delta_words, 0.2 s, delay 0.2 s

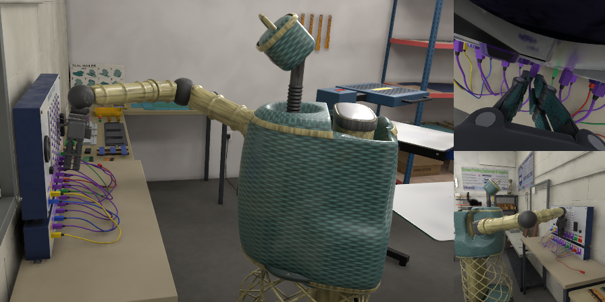R -501 529 1459, -9 96 -25, -25 22 94, 12. Base. Camera 694, 2 30 95, 100 -5 0

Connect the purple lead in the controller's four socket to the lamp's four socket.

R left 12 up 1 near 2 tipnear 1 tipleft 2 close 12 B500500500
